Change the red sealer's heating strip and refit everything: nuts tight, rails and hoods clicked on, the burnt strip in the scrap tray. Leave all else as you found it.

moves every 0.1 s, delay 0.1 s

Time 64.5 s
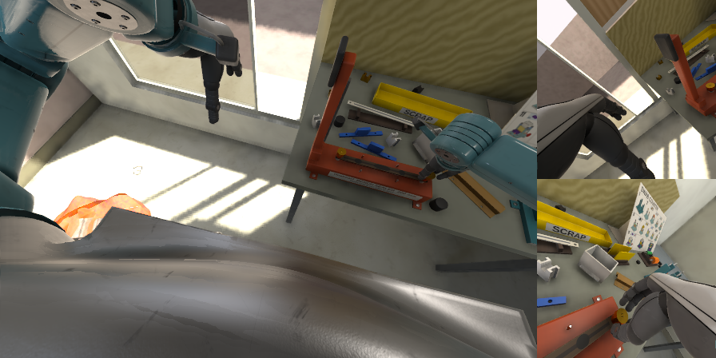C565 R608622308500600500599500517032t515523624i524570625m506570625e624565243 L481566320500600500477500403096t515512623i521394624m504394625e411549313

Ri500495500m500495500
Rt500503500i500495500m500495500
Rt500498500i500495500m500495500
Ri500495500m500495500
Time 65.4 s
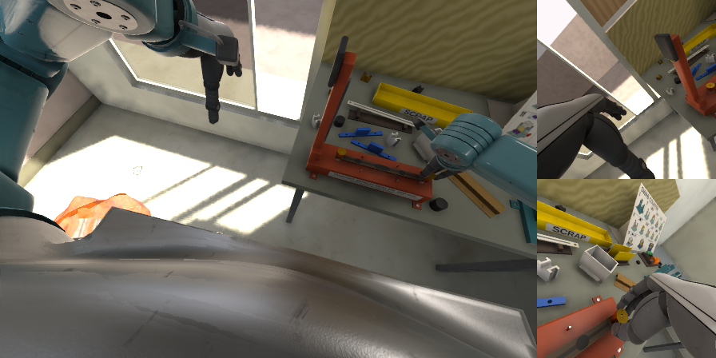C565 R609622308500600500598500517020t515525624i524560626m506560625e624565243 L481566320500600500477500403096t515512623i521394624m504394625e411549313

Rt501508498m500496498
R500500500500490500500i499495498m500495498
R500500501500468501500e514484478
R500500501500451501500t500506499i499496499m500496499
R499500501500445500500
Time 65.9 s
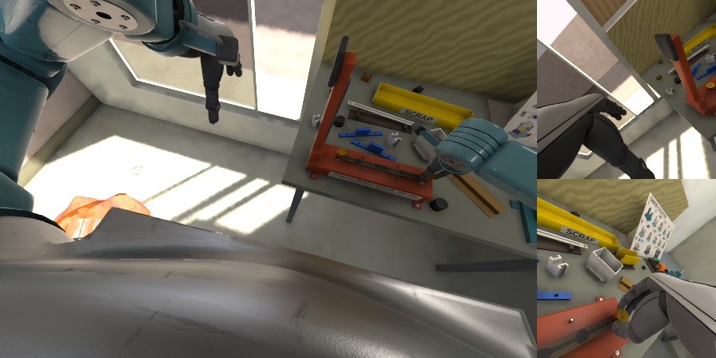C565 R609622308500600500593500537018t516527624i524559625m507559625e627562239 L481566320500600500477500403096t515512623i521394624m504394625e411549313

R499500500500444500500
R499500500500445501500t500508499
R499501499500449501500t500510498i499495498m499495498e506479478
R499500499501457501500i499494498e504481489
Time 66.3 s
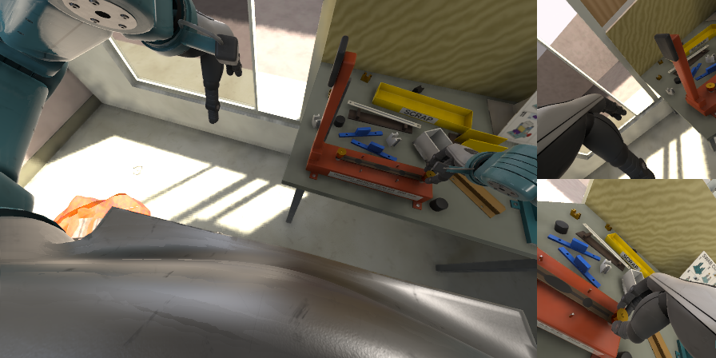C565 R608622308500600499537501593018t516527624i524560625m507559625e632553224 L481566320500600500477500403096t515512623i521394624m504394625e411548313

R499500499500464501500t499509498
R500501499500468501500e501490502
R500501499500469501500
R501501499500469500500
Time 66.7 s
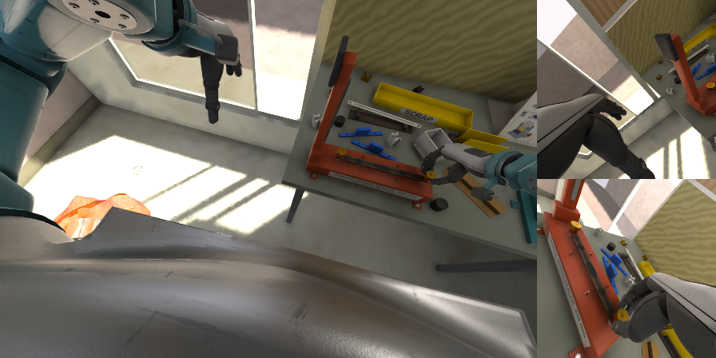C565 R608622308500600500481500598017t515528624i524560625m506560625e634546221 L481566320500600500477500403096t515512623i521394624m504394625e411548313

R501501500499469500500
R501501500499467500500
R500501499500460500500
R500500499500454500500
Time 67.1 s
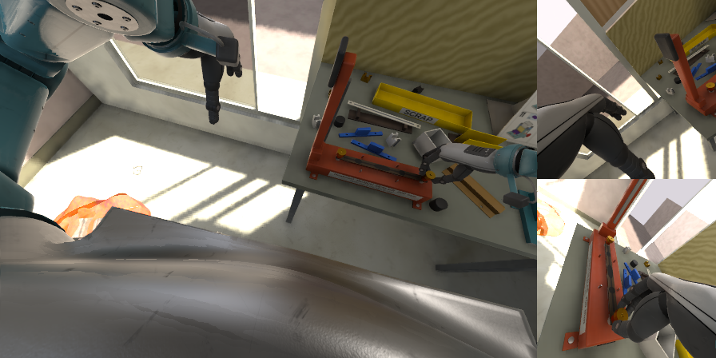C565 R608622308500600500439500580017t516528624i524560625m506559625e633547226 L481566320500600500477500403096t515512623i521394624m504394625e411549313

R500500499499450501500
R500500499499446500500
R501500499499443500500e481509550
R501500499499442500500
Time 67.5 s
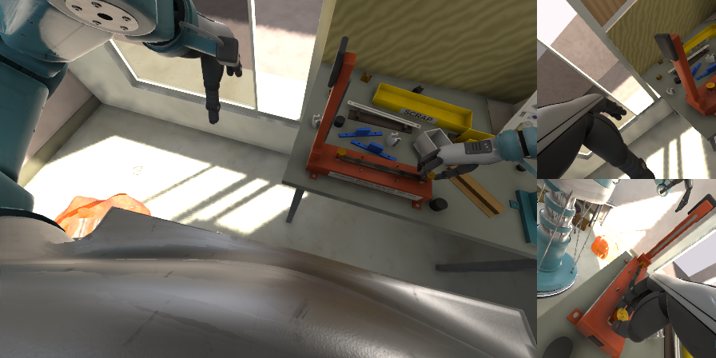C565 R607622308500600501402500520017t516528624i524560625m506559625e629553240 L481566320500600500477500403096t515512623i521394624m504394625e411549313

R501500499499443500500t498508498
R501500499499443499500e475499542
R501500499499443499500
R501500500499444499500
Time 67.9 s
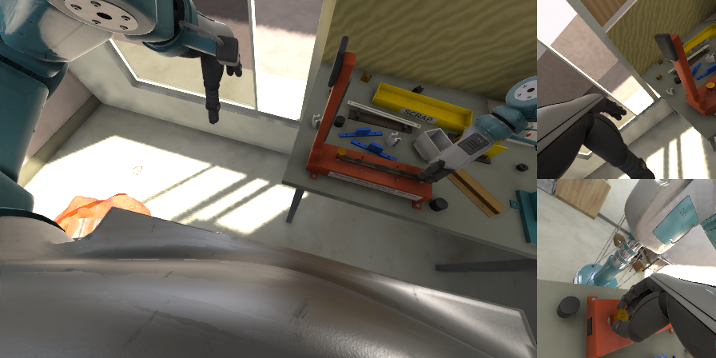C565 R607622308499600501419500441017t515528624i524560625m506560625e620554259 L481566320500600500477500403096t515512623i521394624m504394625e411549313

R501500500499462499500
R501500500499483499500
R501500500
hold
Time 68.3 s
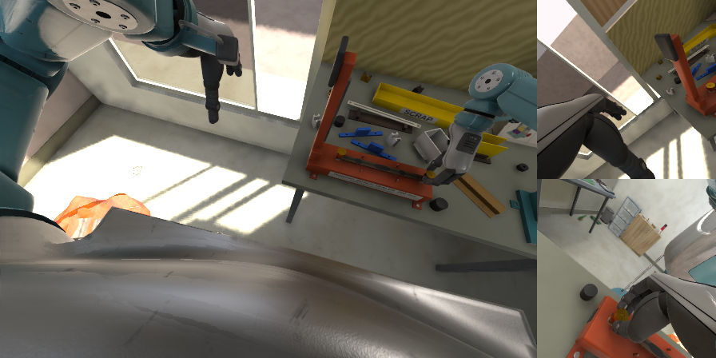C565 R608622307499600500462500407017t515528624i524560625m506560625e615553266 L481566320500600500477500403096t515512623i521394624m504394625e411548314

Rt499507498i499495499m500495498
R501500500500497499500t500503499i500498499m500498499
R501500500500494499500t500499500i500501500m500501500
R500500500500498500500t500499500m500501500
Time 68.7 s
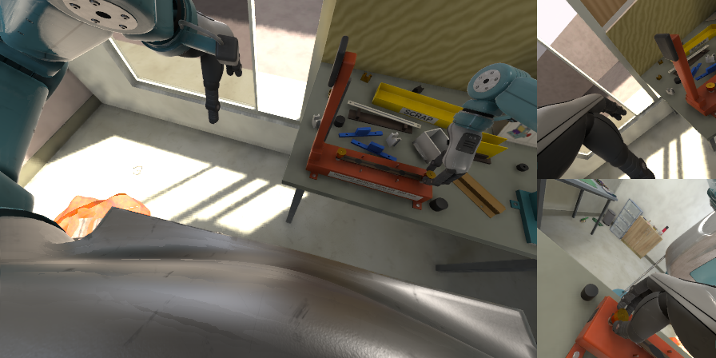C565 R608622307499600500464500407017t514527624i524560625m506560625e614553266 L481566320500600500477500403096t515512623i521394624m504394625e411548313

R500500500499506500500t500498500i500502500m500501500
R500500500500524500500t500498500i500502500m500502500e505499496
R500500500500543500500t500496500i500505500m500505500
R500500500500553500500t500496500i500508500m500509499
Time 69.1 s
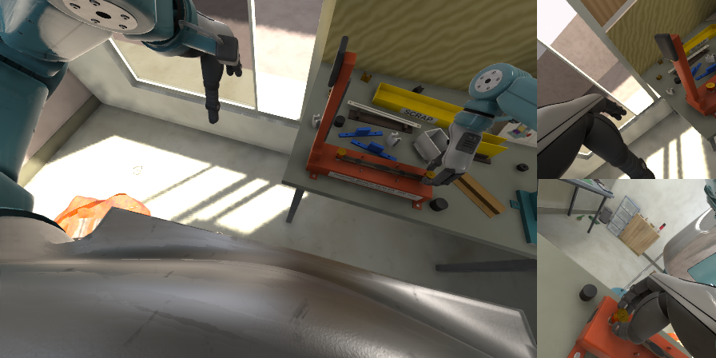C565 R608622307500600500453500412022t514525624i524563625m506562626e615553265 L481566320500600500477500403096t515512623i521394624m504394625e411548313

R500501500500556500500t501498500
R500500501500556500500t501500500m501504500e524499460
R500499501500556500500
R499500500500557500500
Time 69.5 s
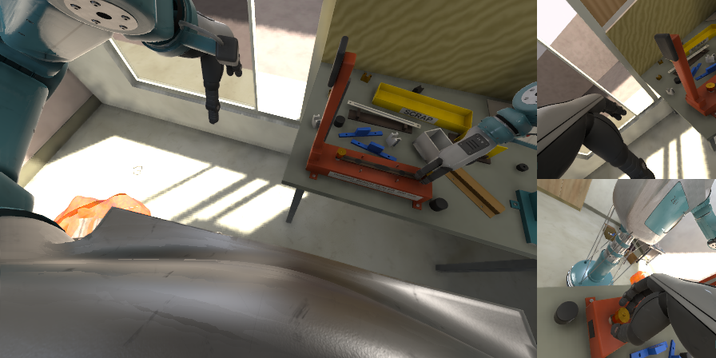C565 R608622308500600500404500473033t515523624i524570625m506571625e624554252 L481566320500600500477500403096t515512623i521394624m504394625e411549313

R500500500501556501500e519489451
R500500500501553501500
R500500500500550500500
R500500500500545500500
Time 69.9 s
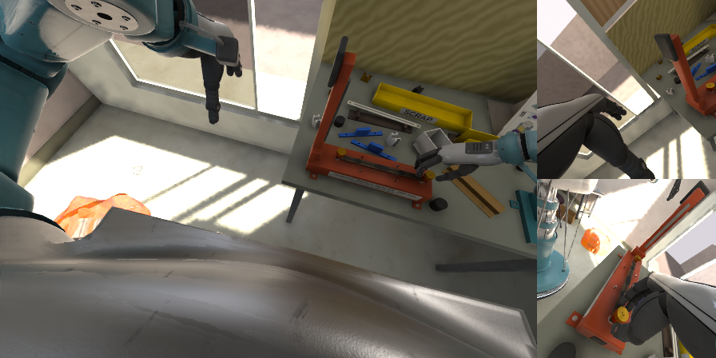C565 R608622308500600499414501551032t515523624i524570625m507570625e632550232 L481566320500600500477500403096t515512623i521394624m504394625e411549313

R499499500501538500500
R499499500501533500500
R499500500501531501500
R500500500500532501500
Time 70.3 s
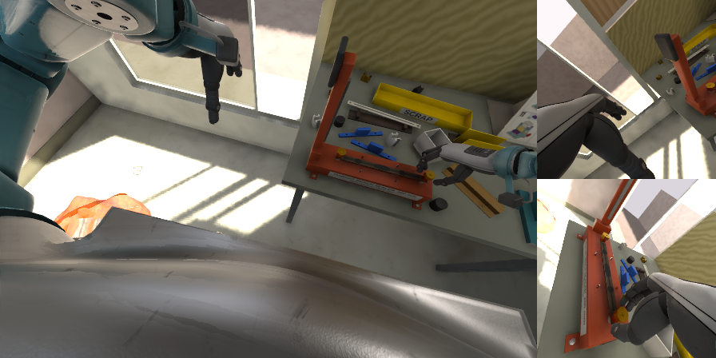C565 R608622308501600499457501590032t515523624i524570625m507570625e634546223 L481566320500600500477500403096t515512623i521394624m504394625e411549313

R500500500500533500500
R501500501500533500500
R501500501500537500500
R501500501500546500500
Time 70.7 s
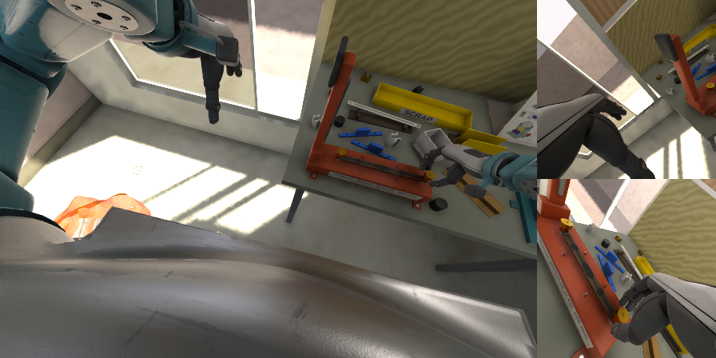C565 R608622308500600499502501600032t515523624i524570625m507570625e634547221 L481566320500600500477500403096t515512623i521394624m504394625e411549313

R501499501501552499500
R501499501501555499500e491518536
R501500500500557500500
R501500500500557500500
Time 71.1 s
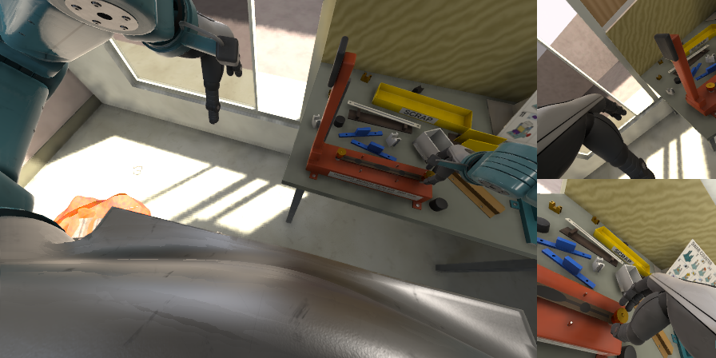C565 R608622308499600500567500574032t515523624i524570625m507570625e631553231 L481566320500600500477500403096t515512623i521394624m504394625e411549313

R500500499499548499500
R499500499499527499500
R500501499499509500500
hold
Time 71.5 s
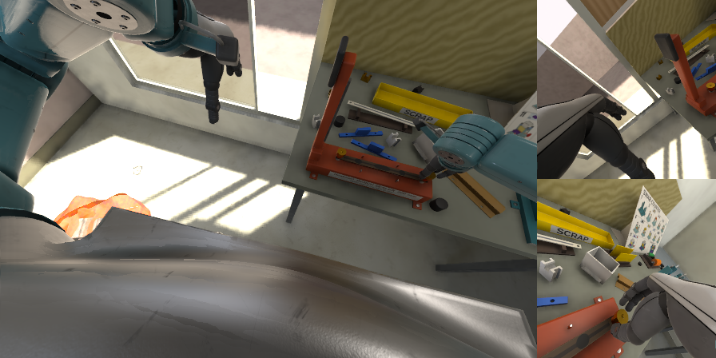C565 R608621308500600501598500518032t515523624i524570625m507570625e625561244 L481566320500600500477500403096t515512623i521394624m504394625e411548313

R500500500
Rt500504501i500495500m500495500
hold
Rt500505500i500495500m500495500
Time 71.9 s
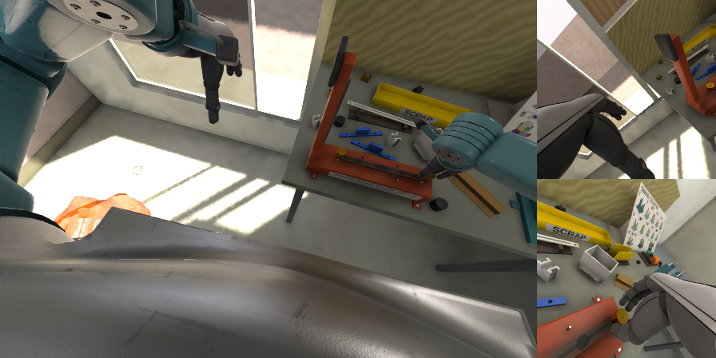C565 R608622308500600500599500517031t515524624i524570625m507570625e625561245 L481566320500600500477500403096t515512623i521394624m504394625e411549313

Rt500506500i500494500m500494500
Rt500501500i500495500m500495500
Ri500494500m500494500
Ri500494500m500494500
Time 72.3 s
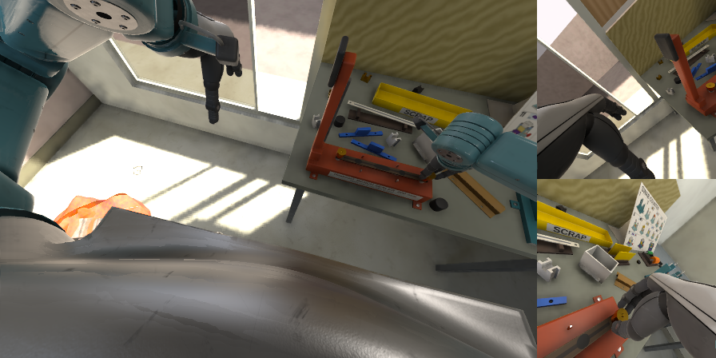C565 R608622308499600500598501517020t515527625i524562626m507562626e625561245 L481566320500600500477500403096t515512623i521394624m504394625e411549313

Ri499494500m500500499
Rt500507498i499499499m500498498
Rt501512497i499498498m499497498
hold
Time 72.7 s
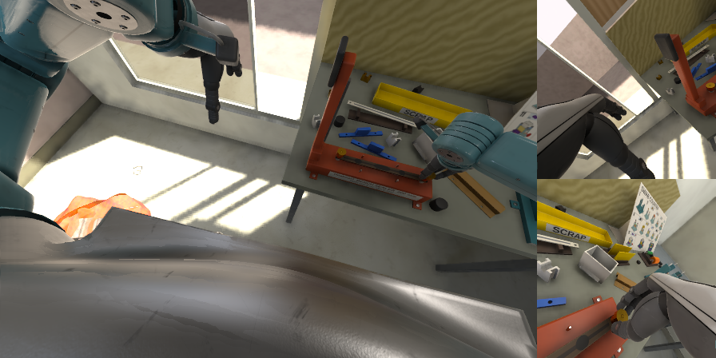C565 R609622308499600500599500517019t515526625i524560626m507561625e625561245 L481566320500600500477500403096t515512623i521394624m504394625e411549313

hold
R500500500500492500500t500509498i499496499
R500500501500471500500e512487480
R501500501500452500500
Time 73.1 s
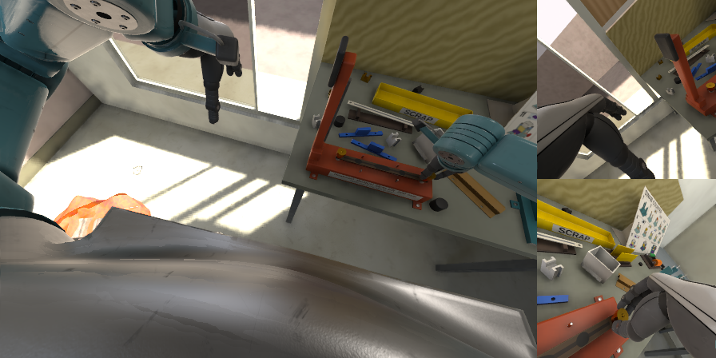C565 R608622308500600500596501527017t515528624i524560625m506560625e626560244 L481566320500600500477500403096t515512623i521394624m504394625e411548313

R500500500500444500500
R500500500500443500500t500511498i499495499m500496499
R500501500500444501500t500512497i499495498m500495498
R500501500500448501500i499494498e506480475
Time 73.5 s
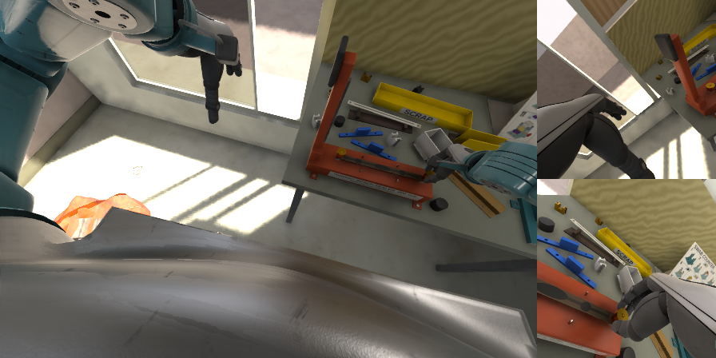C565 R608622308500600499548501588017t516528625i524560626m506560625e632552228 L481566320500600500477500403096t515512623i521394624m504394625e411548313

R500500500501457501500
R500500500501465501500e502486496
R500501500500468501500
R500500500500469500500
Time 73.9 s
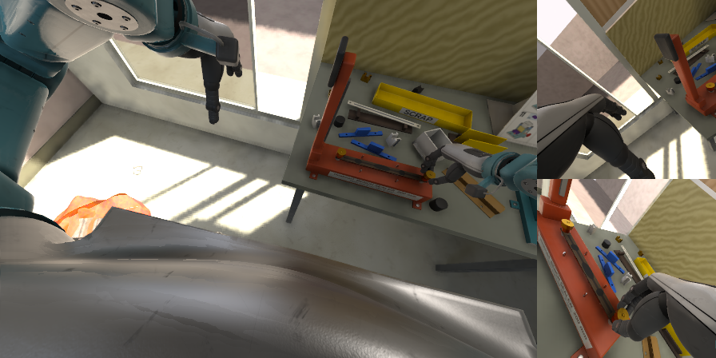C565 R608622308500600499489501599017t516528624i524560625m506560625e634545222 L481566320500600500477500403096t515512623i521394624m504394625e411549313

R501500500500470500500
R501501500500470500500
R500501500500469500500
R500501500500465500500
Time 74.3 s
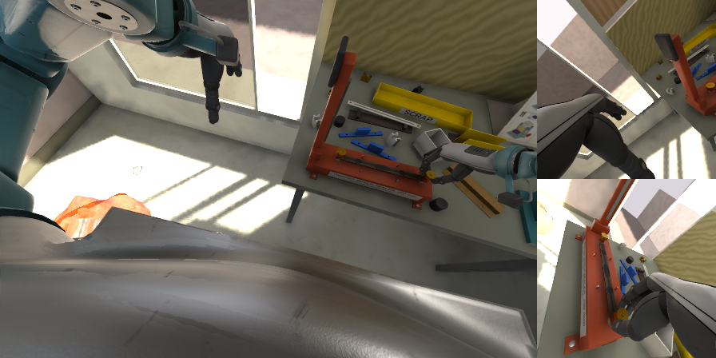C565 R608622308500600499448501585017t516528624i524561625m506560625e634544224 L481566320500600500477500403096t515512623i521394624m504394625e411549313

R500500500500459500500t498511497
R500500499500453500500e493508532
R500500499500448500500
R500500499500444500500
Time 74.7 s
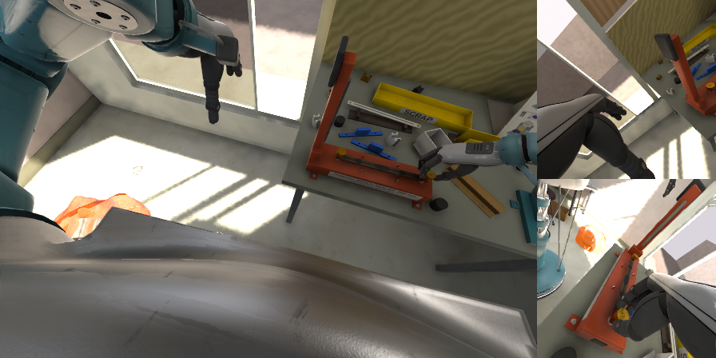C565 R608621308500600500408500539017t515529624i524561625m506560625e632548234 L481566320500600500477500403096t515512623i521394624m504394625e411548313

R500501499500443500500e479508550
R500500499499443500500
R501500499499443499500
R501500500499442499500e474500539
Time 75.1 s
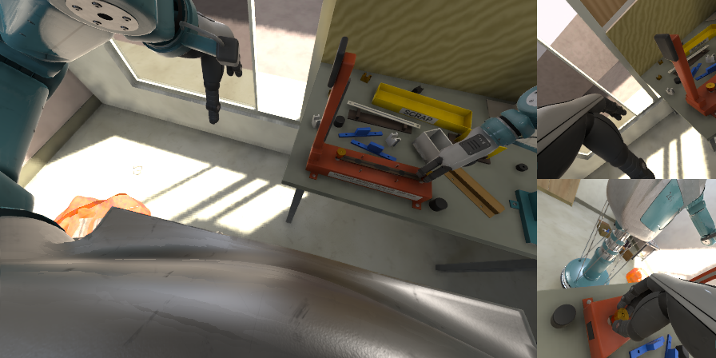C565 R608622308499600501409499459017t515529624i524560625m506561625e624551253 L481566320500600500477500403096t515512623i521394624m504394625e411549313

R501500500499442499500
R501500500499451499500
R500500500499473499500
R500500500500491499500
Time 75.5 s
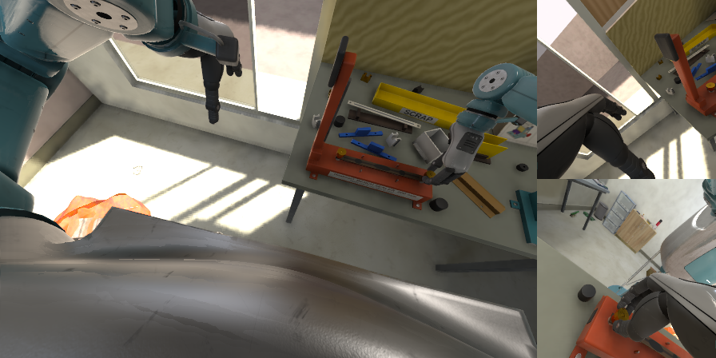C565 R608622307499600500459500409017t515529624i524560625m506561625e615551266 L481566320500600500477500403096t515512623i521394624m504394625e411549313

hold
hold
R500500500500496499500t499506499i499496499m500497499
R500500500500493500500t500501500i500499500m500499500
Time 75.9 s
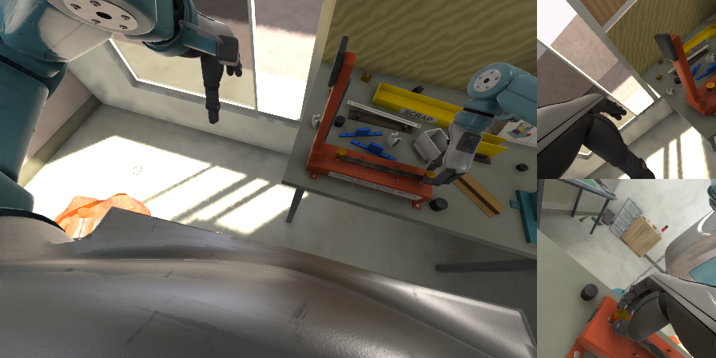C565 R608622307499600500463500407017t515529624i524560625m506561625e614551267 L481566320500600500477500403096t515512623i521394624m504394625e411549313

R500500500500498500500t500499500i500501500m500501500
R500500500500509500500t500499500i500502500m500502500
R500501500500528500500t500498500i500502500m500502500e506500493
R500501500500546500500t500498500i500503500m500503500
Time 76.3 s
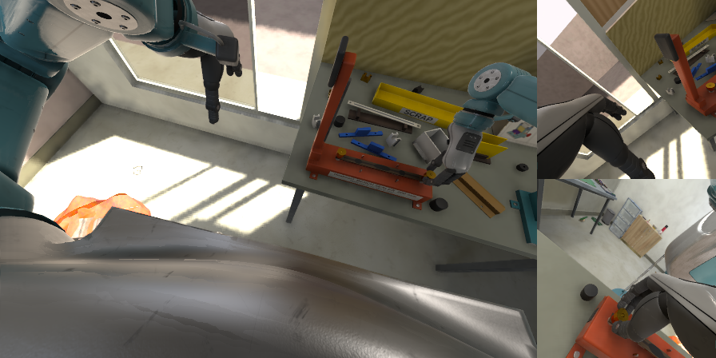C565 R608622307500600500458500409021t515527625i524562626m506563626e615551267 L481566320500600500477500403096t515512623i521394624m504394625e411549313

R500500500500555500500t500494500i500508500m500508500
R500500500500556500500t500496500e524500465
R500500501500556500500t500499500
R500500500500557501500
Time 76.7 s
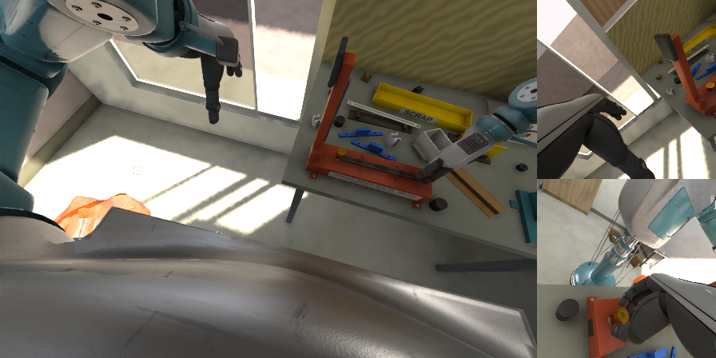C565 R608622308501600500406501466032t515522625i524570626m506570626e622551256 L481566320500600500477500403096t515512623i521394624m504394625e411549313

R500499500500557501500e522492451
R500499500500556500500
R500500501501552500500
R500500500501548500500
